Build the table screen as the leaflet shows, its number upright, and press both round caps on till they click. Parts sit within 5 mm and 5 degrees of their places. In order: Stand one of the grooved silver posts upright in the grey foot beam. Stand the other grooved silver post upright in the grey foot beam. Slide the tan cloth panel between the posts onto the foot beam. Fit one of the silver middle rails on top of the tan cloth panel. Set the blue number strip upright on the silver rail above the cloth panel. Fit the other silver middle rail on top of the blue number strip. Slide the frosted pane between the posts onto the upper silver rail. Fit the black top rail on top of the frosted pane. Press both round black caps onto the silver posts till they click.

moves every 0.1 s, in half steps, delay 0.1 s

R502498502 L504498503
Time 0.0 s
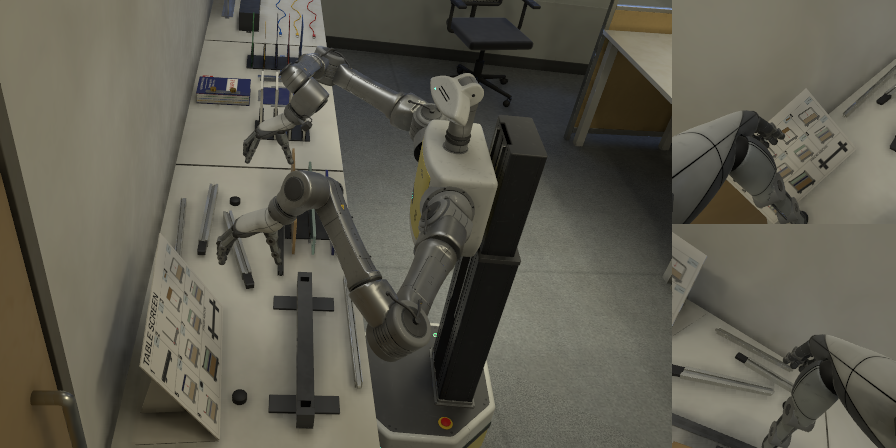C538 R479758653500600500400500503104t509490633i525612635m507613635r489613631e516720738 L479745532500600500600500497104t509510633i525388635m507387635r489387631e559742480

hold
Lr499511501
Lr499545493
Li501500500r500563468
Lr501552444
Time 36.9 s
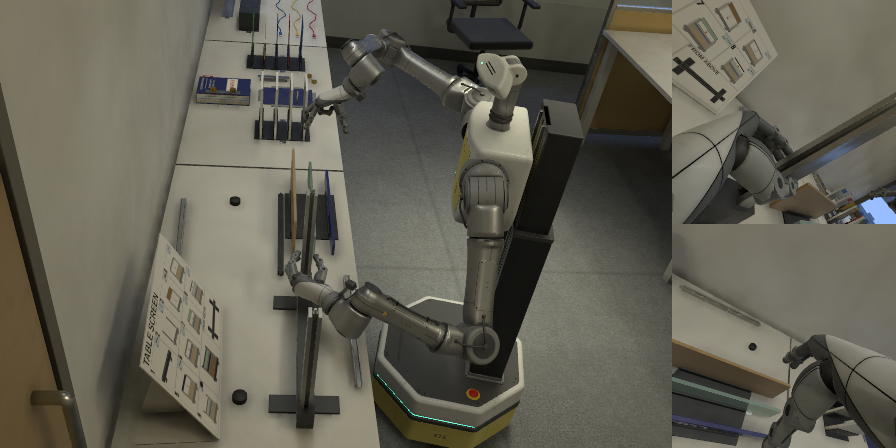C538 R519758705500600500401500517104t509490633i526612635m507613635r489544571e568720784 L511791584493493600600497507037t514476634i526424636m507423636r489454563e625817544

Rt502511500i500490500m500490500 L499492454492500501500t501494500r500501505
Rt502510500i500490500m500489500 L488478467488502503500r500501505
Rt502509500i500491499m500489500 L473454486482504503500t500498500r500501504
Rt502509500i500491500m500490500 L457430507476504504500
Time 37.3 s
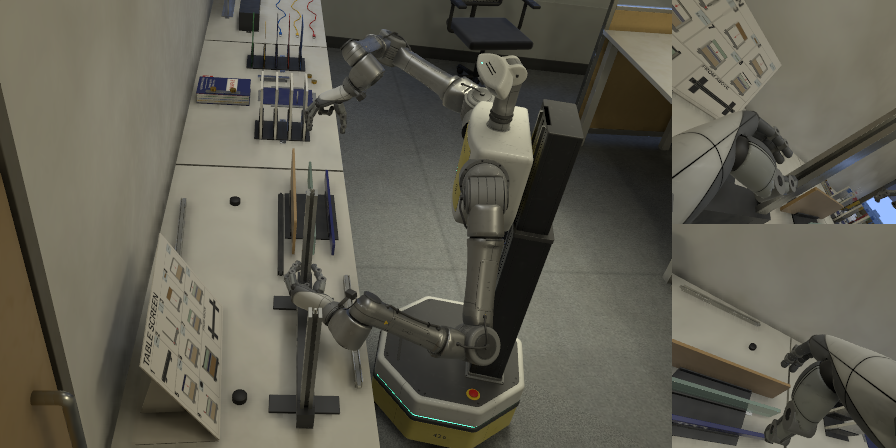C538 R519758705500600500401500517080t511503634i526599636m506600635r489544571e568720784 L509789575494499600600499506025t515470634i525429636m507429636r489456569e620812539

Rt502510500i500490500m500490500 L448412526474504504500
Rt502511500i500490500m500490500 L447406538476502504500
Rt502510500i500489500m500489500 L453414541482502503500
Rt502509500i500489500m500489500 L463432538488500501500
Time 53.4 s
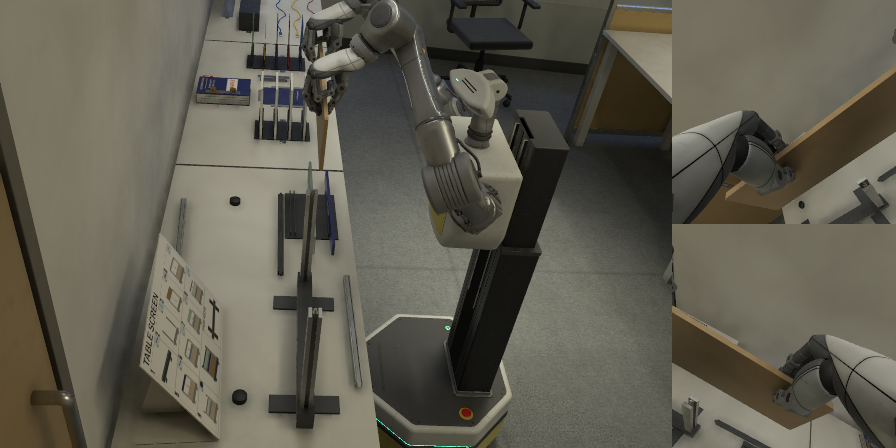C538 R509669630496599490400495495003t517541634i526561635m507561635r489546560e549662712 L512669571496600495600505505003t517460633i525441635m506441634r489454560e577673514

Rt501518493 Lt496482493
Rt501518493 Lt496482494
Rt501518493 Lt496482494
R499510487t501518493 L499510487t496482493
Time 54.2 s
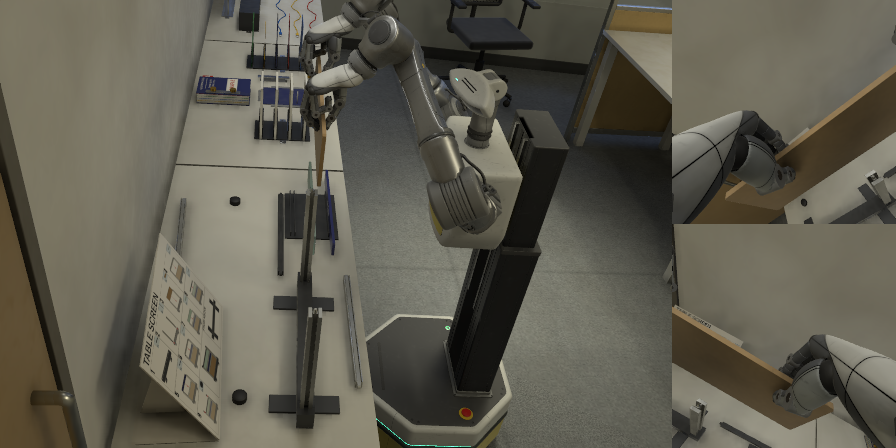C538 R508678618496599490400495495003t517541634i526561635m507561635r489546560e545664704 L511679559495600495600505505003t517460634i525441635m506441634r489454560e583682505

R492570417t501518493 L492570417t496482493
R493568419t501518493 L493568421t496482493
R495568420t501518493 L495566420t496482493
R499564415t501518493 L499562415t495482493
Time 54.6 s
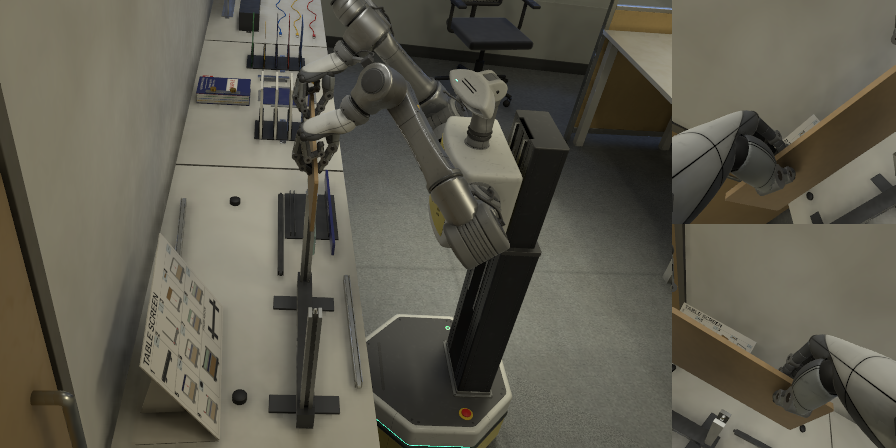C538 R506694600496599490400495495003t517541634i526561635m507561635r489546560e540668690 L509694540496600495600505505003t517460633i525441635m506441634r489454560e593693495

R502560409t501518493 L502558409t495482493
R509548407t501518493 L509546409t495482493
R517532409t501518493 L516532411t495482493
R525514424t501518493 L525514424t495482493
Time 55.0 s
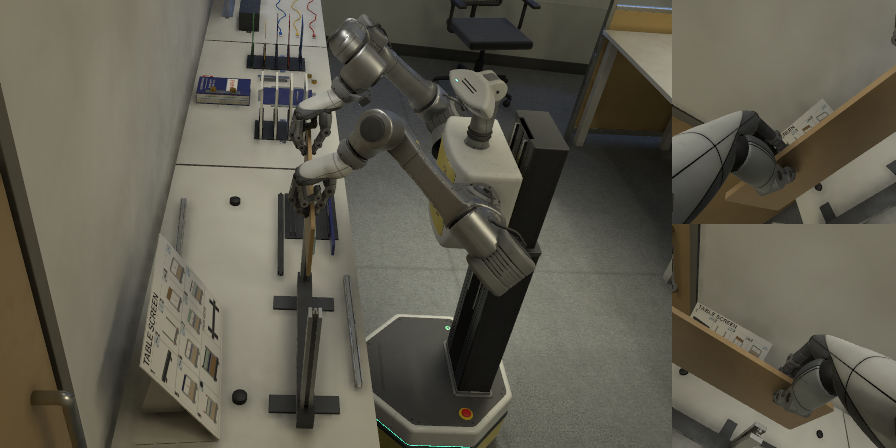C538 R507705579496599490400496495003t517541634i526561635m507561635r489546560e540672672 L510705519496600495600505505003t517460633i525441635m506441634r489454560e606701489

R530500444t501518493 L530496444t495482493
R524502467498500499500t502518493 L525498470t495482493
R513518489t502518493 L513516491t495482493
R504522501t502518493 L502522501t495482493
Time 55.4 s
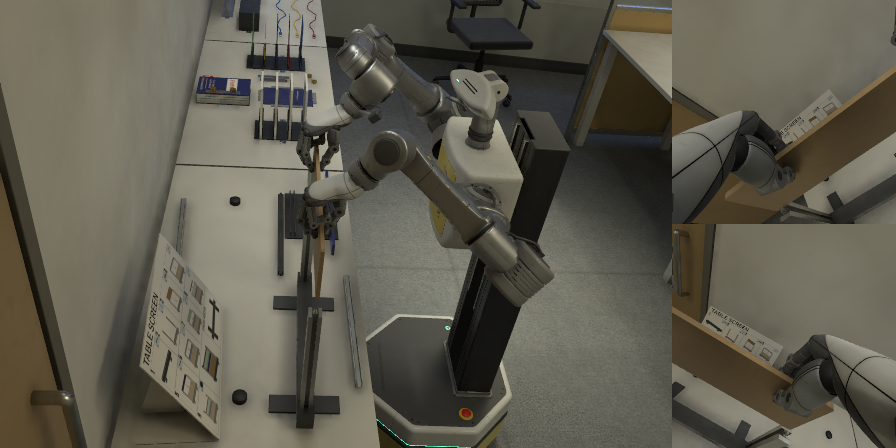C538 R512707570496599490400496495003t517541634i526561635m507561635r489546560e542673664 L515708510495600495600505505003t517460633i525441635m506441634r489454560e613704488

R499512504t502518493 L499510504t495482493
R501502502t502518493 L501500502t495482493
Rt502518493 Lt495483493
Rt502518493 Lt495483493
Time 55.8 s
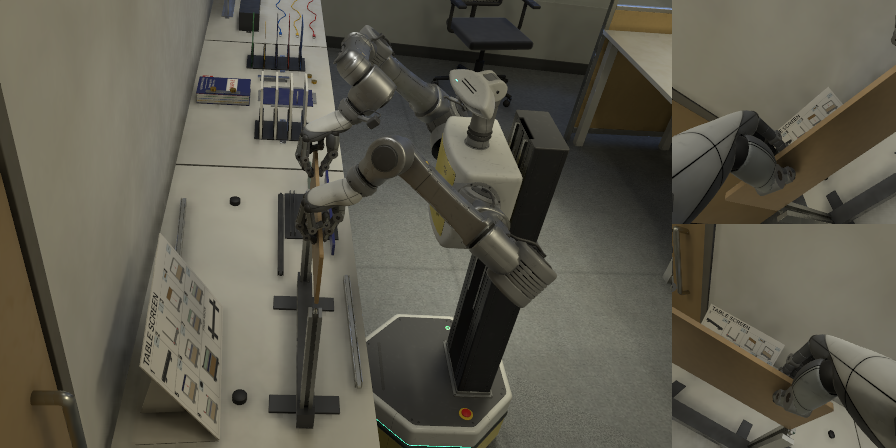C538 R512710570496599489400496495003t517541634i526561635m507561635r489546560e541673664 L515709510496600495600505505003t517460633i525441635m506441634r489454560e614705488

Rt502518493 Lt494482493
Rt502518493 Lt494482493
Rt502518493 Lt494482493
Rt502518493 L503496505t494482493
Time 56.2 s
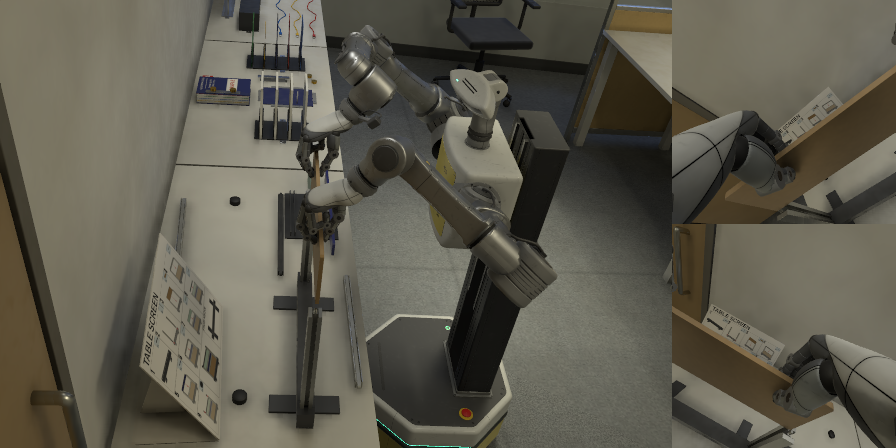C538 R512709570496599489400496495003t517541634i526561635m507561635r489546560e541673664 L515709510496600495600505505003t517460633i525441635m506441634r489454560e614705488

Rt502518493 L504496507t494482493
R503496505t502518493 L504496509t494482493
Rt502518493 Lt494482493
Rt502518493 Lt494482493
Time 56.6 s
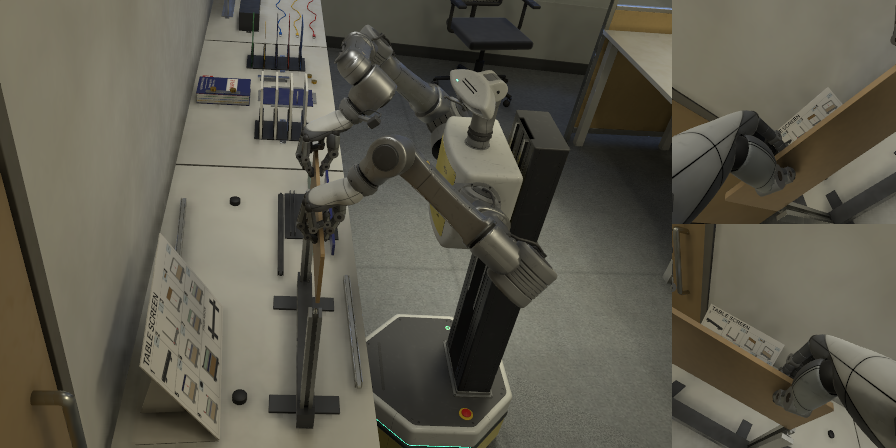C538 R511709570496599490400496495003t517541634i526561635m507561635r489546560e541673664 L515709511496600495600505505003t517460633i525441635m506441634r489454560e614704488

R502498501t502518493 Lt494482493
Rt502518493 Lt494482493
R504500501t502518493 L501500504t494482493
R506506502500502500500t502518493 L501506504t494482493
R506510502t502518493 L501510504500502500500t494483493
